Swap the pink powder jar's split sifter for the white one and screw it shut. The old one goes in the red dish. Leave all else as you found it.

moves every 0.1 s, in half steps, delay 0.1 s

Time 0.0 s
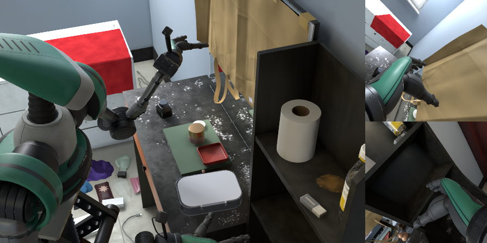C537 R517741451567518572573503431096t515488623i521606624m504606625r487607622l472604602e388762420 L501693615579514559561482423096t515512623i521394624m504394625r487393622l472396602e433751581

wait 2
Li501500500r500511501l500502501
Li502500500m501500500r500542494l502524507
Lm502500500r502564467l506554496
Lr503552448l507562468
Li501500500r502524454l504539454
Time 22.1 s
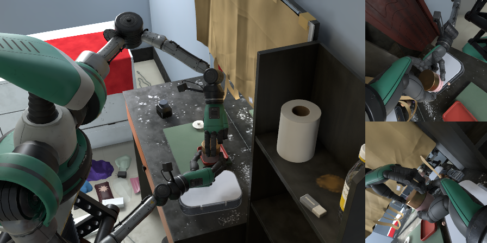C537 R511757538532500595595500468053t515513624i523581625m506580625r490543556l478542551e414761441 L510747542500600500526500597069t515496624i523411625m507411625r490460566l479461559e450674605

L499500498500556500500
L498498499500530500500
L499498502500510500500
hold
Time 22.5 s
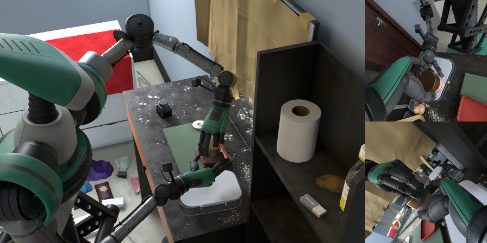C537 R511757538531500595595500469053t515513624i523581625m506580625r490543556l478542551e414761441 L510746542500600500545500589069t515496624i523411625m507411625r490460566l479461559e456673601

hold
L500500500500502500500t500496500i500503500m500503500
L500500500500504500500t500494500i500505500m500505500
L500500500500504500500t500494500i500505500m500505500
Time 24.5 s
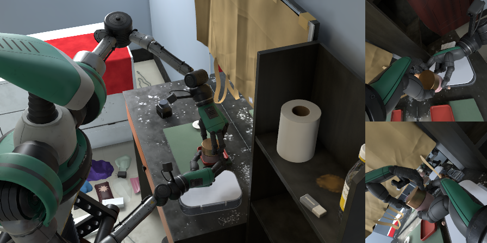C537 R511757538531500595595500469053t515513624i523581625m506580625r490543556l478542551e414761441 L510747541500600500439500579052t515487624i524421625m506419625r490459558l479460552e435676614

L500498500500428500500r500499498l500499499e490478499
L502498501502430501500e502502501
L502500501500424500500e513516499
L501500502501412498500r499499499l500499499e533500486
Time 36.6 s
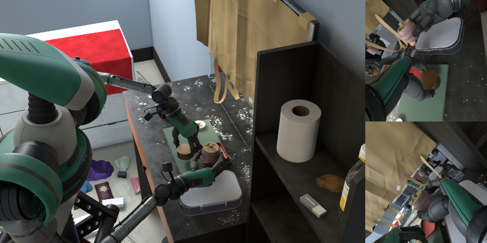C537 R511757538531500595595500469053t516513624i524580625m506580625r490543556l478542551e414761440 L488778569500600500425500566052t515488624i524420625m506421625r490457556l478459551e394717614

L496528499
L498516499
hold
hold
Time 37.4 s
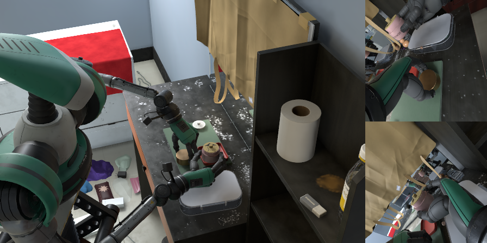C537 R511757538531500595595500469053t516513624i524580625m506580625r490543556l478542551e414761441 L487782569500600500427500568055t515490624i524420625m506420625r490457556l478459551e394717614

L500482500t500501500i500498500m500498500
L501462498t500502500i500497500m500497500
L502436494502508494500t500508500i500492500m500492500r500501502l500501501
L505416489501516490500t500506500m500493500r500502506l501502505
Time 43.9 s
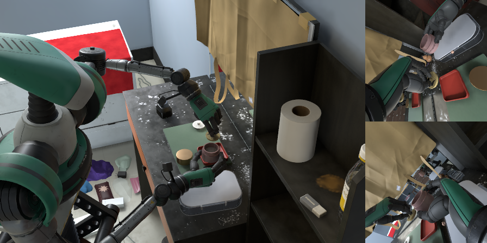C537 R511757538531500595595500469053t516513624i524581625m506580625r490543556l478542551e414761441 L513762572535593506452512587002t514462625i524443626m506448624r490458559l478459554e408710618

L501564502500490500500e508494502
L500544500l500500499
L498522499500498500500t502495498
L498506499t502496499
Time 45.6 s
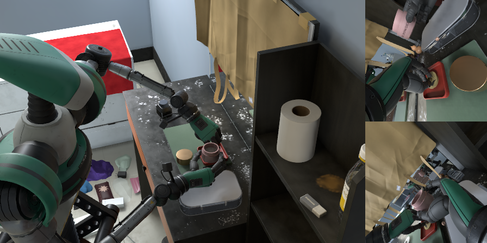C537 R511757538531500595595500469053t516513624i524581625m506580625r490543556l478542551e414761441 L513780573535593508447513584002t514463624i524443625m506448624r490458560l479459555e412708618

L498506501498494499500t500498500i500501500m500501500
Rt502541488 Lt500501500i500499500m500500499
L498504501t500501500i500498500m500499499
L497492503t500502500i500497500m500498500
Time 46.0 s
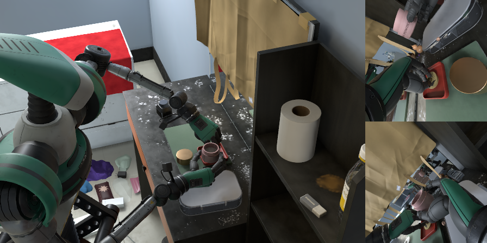C537 R511757538531500595595500469053t514513624i524580625m506580625r490543556l478542551e414761441 L513780573536593508445514582003t514463625i524442625m506447623r490458560l479459555e411709618

L496476507t501503500i500497500m500497500
L489468532t501506500i500495500m500493501r500500501
L480470561t501507500i500494500m500490501r500500502l500501502
L472478580502502501500r500500503l500502503
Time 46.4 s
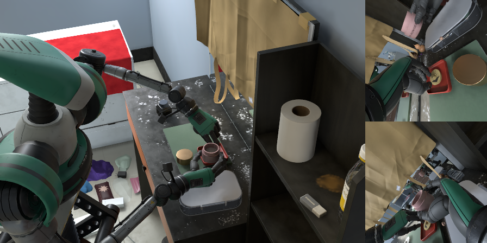C537 R511757538531500595595500469053t514513624i524580625m506581625r490543556l478542551e414761441 L510775580535593508445514582015t515469625i524437625m506441624r490458561l479460555e403713616

L471484592m500494501e454520488
L473488594r499500502l501501502e462516488
L473490594502502501500r499500502l501500502e470516488
Rt505541488 L473488592e480512490
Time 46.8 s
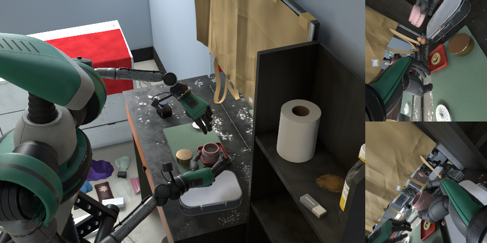C537 R511757538531500595595500469053t514513624i524580625m506581625r490543556l478542551e414761441 L504772600536593509446513583022t515472625i524434625m506435625r490459564l479461558e394718613

L473490586e487506494
L480490567500500500500r500501501e492502498
L486494546
L494496523
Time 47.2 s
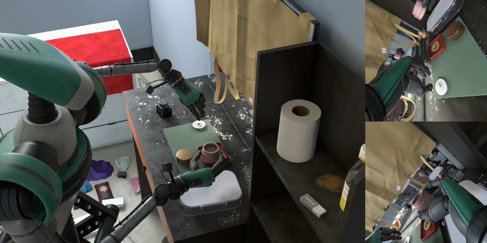C537 R511757538531500595595500469053t515513624i524580625m506580625r490543556l478542551e414761440 L499770615536593508446513583022t515472625i524434625m506435625r490459565l479461559e392719612

L498498508502500501500r500501501
hold
hold
L504518501
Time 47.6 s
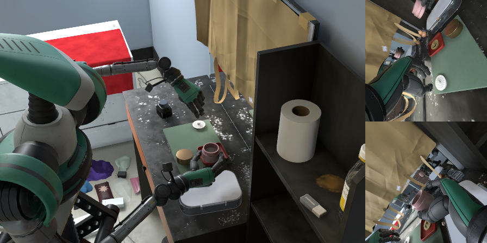C537 R511757538531500595595500469053t515513624i524580625m506580625r490543556l478542551e414761440 L499770616536593509446512584022t515472625i524434625m506435625r490460566l479461559e392719612

L505540503
L507548504
L507546504
L506534502
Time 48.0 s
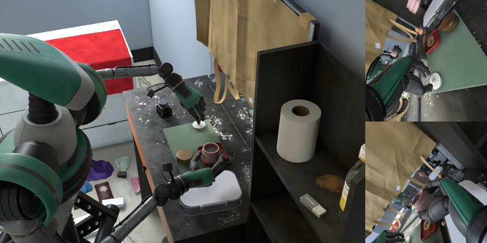C537 R511757538531500595595500469053t515513624i524580625m506580625r490543556l478542551e414761440 L500781617535593509446512584022t515472625i524434625m506435625r490460566l479461559e395721612

L504520501
hold
hold
Lt502501500
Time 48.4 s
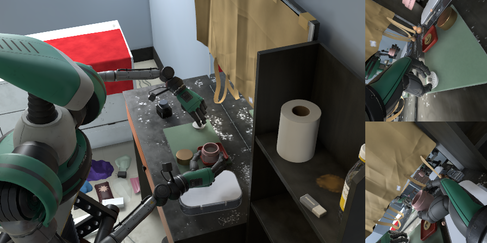C537 R511757537531500595595500469053t515513624i524580625m506580625r490543556l478542551e414761440 L501781617536593509446512584021t513471624i524434625m506435625r490460566l479461559e396722612

Lt503502500
hold
Lt504502501
Li500502500
L500502500500498500500t502497501i500505500m500504501
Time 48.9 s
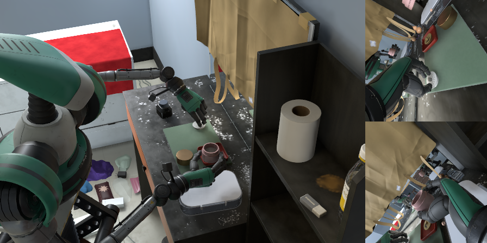C537 R511757538531500595595500469053t515513624i524580625m506580625r490543556l478542551e414761441 L501781617536593509447512584021t513471624i524434625m506435625r490460566l479461559e396722612

L500500500498496499500t502496500i500505500m500504500
L498500499498496499500t501495500i500506500m500505500
Rt506541488 Lt501495500i500506500m500506500
Lt501496500i500506500
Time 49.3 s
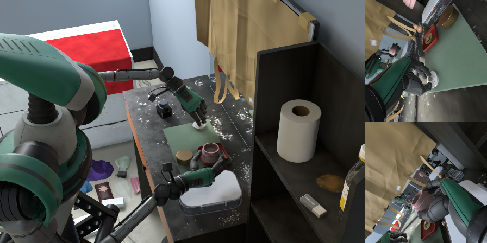C537 R511757538531500595595500469053t515513624i524580625m506580625r490543556l478542551e414761440 L501781617536593510445513582010t514466624i524441626m506440625r490460566l479461559e395722612

Lt501496500i499501500m500505500
Lt500496500m500506500
Lt500501500m500506500
Lt500498499i500504499m500501499
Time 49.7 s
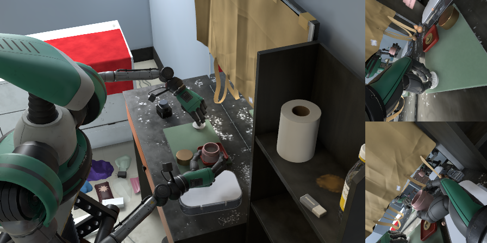C537 R511757538531500595595500469053t517513624i524581625m506580625r490543556l478542551e414761440 L501781617536593510445513582004t515463625i524441626m506446626r490460566l479461559e395722612

Lt501495498i499507498m500500498r500499498l500499498
Lm500499499r500500497l500500498
Rt503541488 Li499505499m500501500l500500497
L500496500r500500497l500500497e501490504
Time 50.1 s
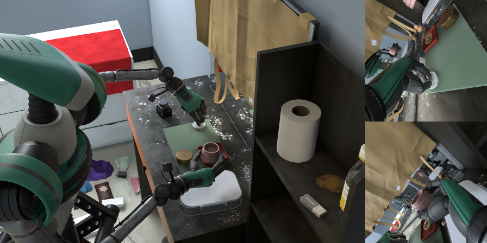C537 R511757538531500595595500469053t517513624i524581625m506580625r490543556l478542551e414761440 L501781617536593510445513582003t514463624i524443626m506447625r490460564l479461557e395722612

L500488500t501494499r500500497
L502472494t501495499
L502456484500504500500t501496499m500500499r500499498l500499499
L502440468499508502500
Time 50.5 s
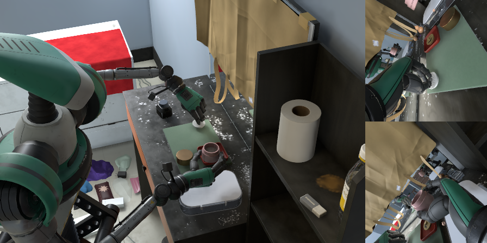C537 R511757538531500595595500469053t516513624i524581625m506580625r490543556l478542551e414761441 L501777616536593510445513582002t514463624i524443626m506448625r490460561l478461555e394720612

L504426445499510502500t502496499m500499500
L507422429502512501500l501500500e501474511
L509426422500516500500
Rt502541488 L510432418499518502500
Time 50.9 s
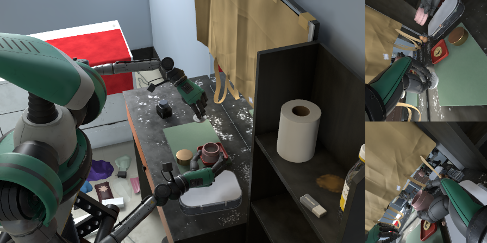C537 R511757538531500595595500469053t516513624i524581625m506580625r490543556l478542551e414761441 L503760602536593506454512588003t514463624i524443626m506447624r490459560l479460555e395715614

L511436414499518502500
L510442409500518500500
L510448408500518500500e534474513
L511454404498518501500e544468514
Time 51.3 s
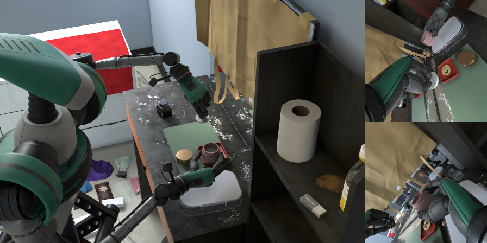C537 R511757538531500595595500469053t515513624i524580625m506580625r490543556l478542551e414761441 L505747582536593502466511593003t514463624i524443626m506447624r490459560l479460555e401711617

L512460402498518501500e548464513
L510466399500516500500
L511474397500516500500
L511484397498514499500
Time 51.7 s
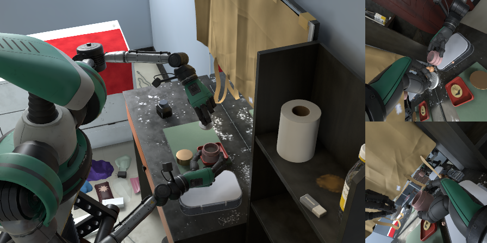C537 R511757538531500595595500469053t515513624i524580625m506580625r490543556l478542551e414761441 L508739560535593497478511597003t514463624i524443626m506447624r490459560l479460555e413702619

L510496399498512499500
L509510422498510499500t503495498i499505498m500501499
L507520452t503493498i499506498m500502499
L504518478498502499500r500499499l500500499
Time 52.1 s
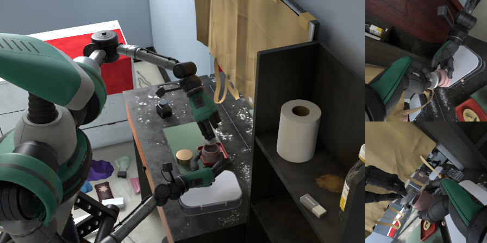C537 R511757538532500595595500468053t515513624i524580625m506580625r490543556l478542551e414761441 L510740543535594494484512598003t514463624i524443626m506447624r490459560l479460555e425693618

L500508494t502495499i499505498m500500501
Lt502496499
hold
Lr500500501l500500501
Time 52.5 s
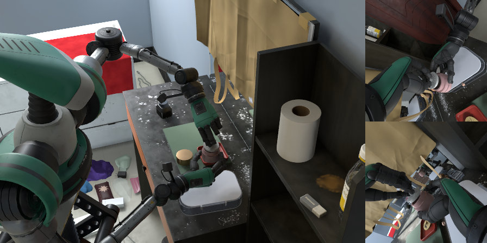C537 R511757538531500595595500469053t515513624i524580625m506580625r490543556l478542551e414761441 L510742542535593494485512598002t514463624i524443626m506448625r490458559l478460554e426692618

L501500504493500502500i499505499
L499502510486500505500
L499508510487500503500
L499512504
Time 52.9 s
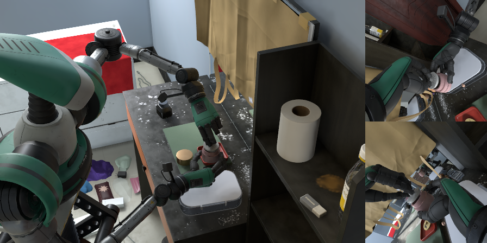C537 R511757538531500595595500469053t515513624i524580625m506580625r490543556l478542551e414761441 L510742543533594488485518597002t514463624i524443626m506448625r490458560l478460555e424694618

Rt505541488 L500514500
L501514498
L500510500
hold
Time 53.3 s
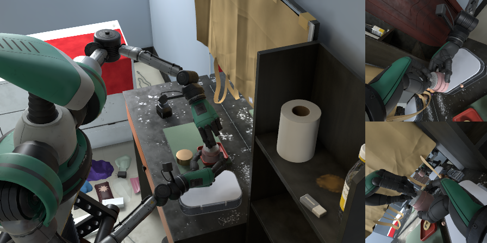C537 R511757538531500595595500469053t515513624i524580625m506580625r490543556l478542551e414761441 L510745543533593486485520597002t514463624i524443626m506448625r490458560l478460555e424694618

hold
hold
L498500499499498502500t503495499
L499500498499496502500t501498500i499502500
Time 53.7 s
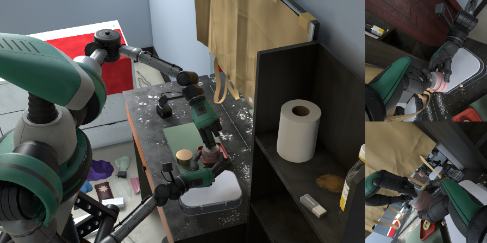C537 R511757538531500595595500469053t515513624i524580625m506580625r490543556l478542551e414761441 L510746543533593486484520597002t514463624i524443626m506448625r490458560l478460555e424694618

Lt500501500i500499500
L500498500500498500500m500499500
L497486503500498500500t500502500i500498500m500498500
L491474510499496502500t501503500i500497500m500497500
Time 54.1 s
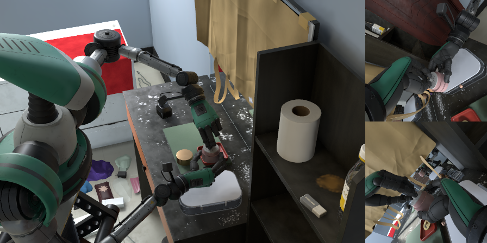C537 R511757538531500595595500469053t515513624i524580625m506580625r490543556l478542551e414761441 L510744543533594487482520596005t514464624i524442626m506447625r490458560l478460555e423695619

L468476533501486504500t500504500i500496500m500495500e447538504
L448490554502478509500t501509500i500491499m500488500r500500502l500500502e415562502
L436506568501470513500t501514500i500487499m500484501r500502503e398566493
L433522571502462515500t501517500i499484499m500481501r500502503
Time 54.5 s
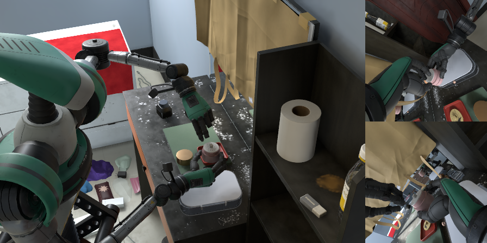C537 R511757538531500595595500469053t515513624i524580625m506580625r490543556l478542551e414761441 L500742553529595492466518592023t515473624i524433626m506436625r490459562l478460556e407706619

L436540570504460518500t500518500i500483500m500481501r500501503l500500502e398558473
L444556562504460518500t500518500i500483500m500481500e410552465
L461574545502462517500t500517500i500484500m500483500r500500502e435548464
L476584527502466515500t500511500l501500501e459532475
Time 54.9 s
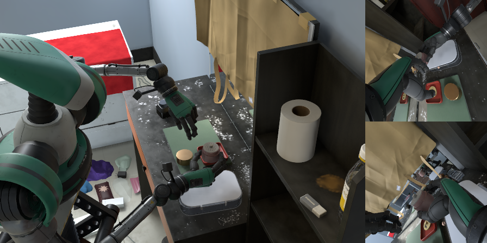C537 R511757538531500595595500469053t515513624i524580625m506580625r490543556l478542551e414761441 L487757568516599501436510576072t515497625i524410626m506410626r490460565l478460558e388718612

L489574511503476511500t500505500r500500501
L498554501502486507500
L501528498l500501501
L500508500500498500500
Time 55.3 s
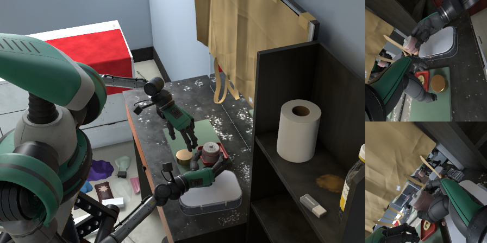C537 R511757538531500595595500469053t515513624i524580625m506580625r490543556l478542551e414761440 L486767568512599504429506570077t515500625i524407626m506407626r490460566l479460559e386719610

hold
hold
L502516499498500506500
L506534500497500512500
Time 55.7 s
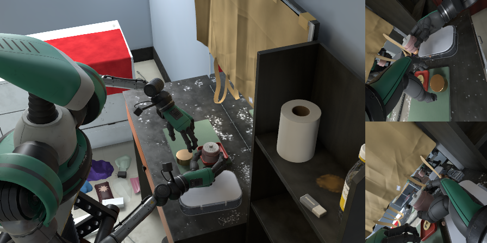C537 R511757538531500595595500469053t515513624i524580625m506580625r490543556l478542551e414761440 L486768568510599503429505570077t515500625i524407626m506407626r490460566l478461559e386719611

L508546500496500515500
L508550500496500515500
L504542499497500510500
L500528500
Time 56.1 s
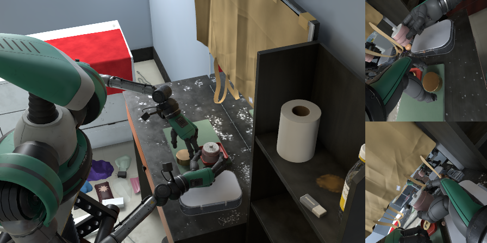C537 R511757538531500595595500469053t515513624i524580625m506580625r490543556l478542551e414761440 L487778568500600500428500570077t515500625i524407626m506407626r490460566l478461559e394718613

L498520499
L500514500
L502508501
L500502500
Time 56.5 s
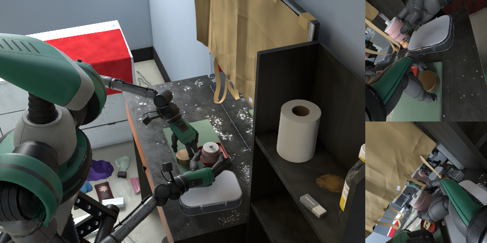C537 R511757538531500595595500469053t515513624i524580625m506580625r490543556l478542551e414761440 L487782568500600500428500570077t515500625i524407626m506407626r490460566l478461559e394719613

hold
hold
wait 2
L501500498500496500500t500496500i500504500m500505500
L501500498500494500500
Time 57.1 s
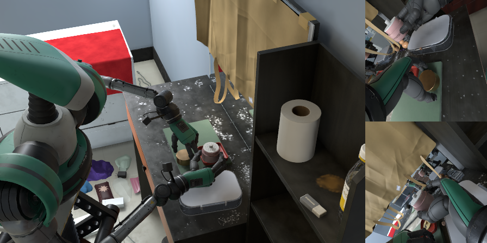C537 R511757538531500595595500469053t515513624i524580625m506580625r490543556l478542551e414761440 L487782568500600500428500569076t515499625i524408626m506408626r490460566l478461559e394719613

L500498500i500504500
Lt500496500i500504500m500505500
Li500505500m500505500
Lt500496500m500505500
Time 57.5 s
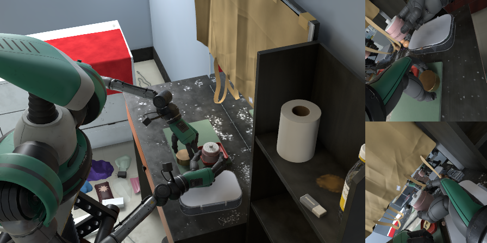C537 R511757538531500595595500469053t515513624i524580625m506580625r490543556l478542551e414761440 L487782568500600500427500568065t515494625i524413625m506415626r490460566l478461559e393719613

Lt500497500i500505500m500505500
Lt500497500i500505500m500505500
Lt500496500i500505500m500506500
Li500505500m500506500
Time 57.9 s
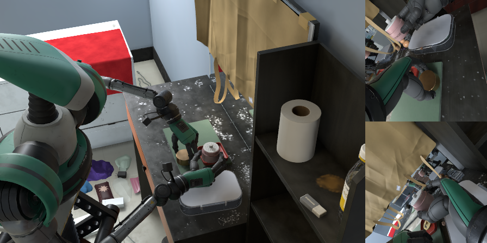C537 R511757538531500595595500469053t515513624i524580625m506580625r490543556l478542551e414761440 L487782568500600500427500568056t515491625i524420626m506421626r490460566l478461559e393719613

Lt500501500i500505500m500500499
Li500501500m500502499
Lt500488499i500504499m500506498r500500499l501500499
Lt501476497i499508498m500512497r500500497l501500497
Lt502468495i499513498m500514496
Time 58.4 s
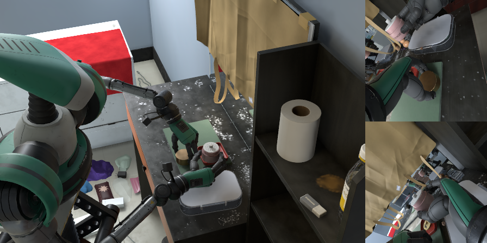C537 R511757538531500595595500469053t515513624i524580625m506580625r490543556l478542551e414761440 L487782568500600500427500568054t515491624i524422625m506422625r490460565l479461559e393719613

L500496500t502470495m499515496r500500497
L500484500500498500500t502469495i499515498m499517496r500500497l501499498
L504466499500496500500l501499498
L517442498500490500500r500500497l500499498e511488507
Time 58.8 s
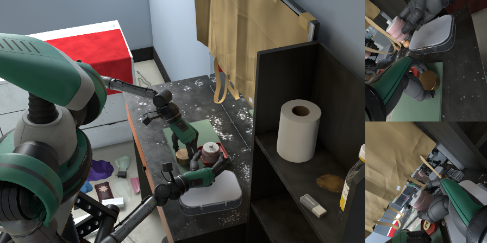C537 R511757538531500595595500469053t515513624i524580625m506580625r490543556l478542551e414761440 L488778568500600500426500567052t515490625i524423625m506423625r490460561l479460555e393719613

L530424498500482500500
L536418495500472500500t502469494r500499497l500500498
L542416491500462500500
L541420486500452500500r500499498l500499498
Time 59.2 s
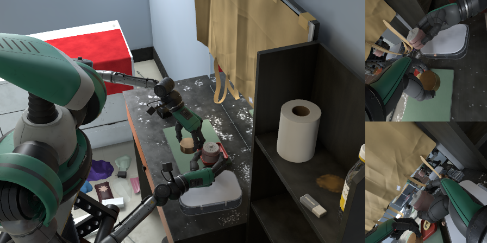C537 R511757538531500595595500469053t515513624i524580625m506580625r490543556l478542551e414761441 L495761567500600500414500550052t515490624i524423625m506423625r490459558l479460553e399716615

L537428485500446500500
L532438482500442500500r499499498l500499499
L528446481500442500500
L524454480500442500500
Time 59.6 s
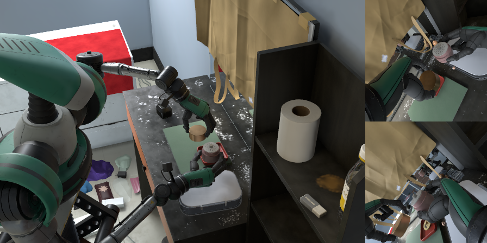C537 R511757538531500595595500469053t515513624i524580625m506580625r490543556l478542551e414761441 L503747564500600501401500511052t515490624i524423625m506423625r490458556l478459552e412709618

L521460477500442500500r500498499l500499499
L519464476498442499500
L517466476498442499500
L514470473500442500500e586378465
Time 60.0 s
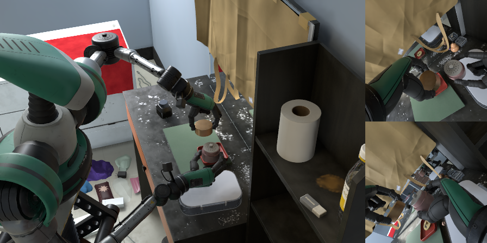C537 R511757538532500595595500468053t515513624i524580625m506580625r490543556l478542551e414761441 L507740559500600500404500473052t515490624i524423625m506423625r490457556l478458551e430686617

L513474468500442500500
L509480465500444500500
L509480465500444500500
L506488460500442500500
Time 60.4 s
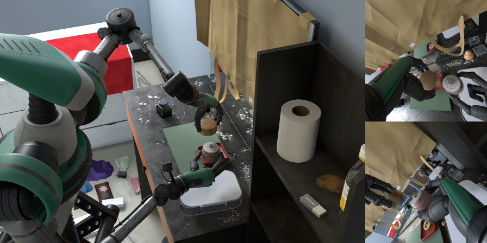C537 R511757538531500595595500469053t515513624i524580625m506580625r490543556l478542551e414761440 L510734553500600501424500435052t515490624i524423625m506423625r490457556l478458551e447665604

L503496459500442500500
L498508460500444500500
L497520466498448499500
L497526479498458499500e541508457
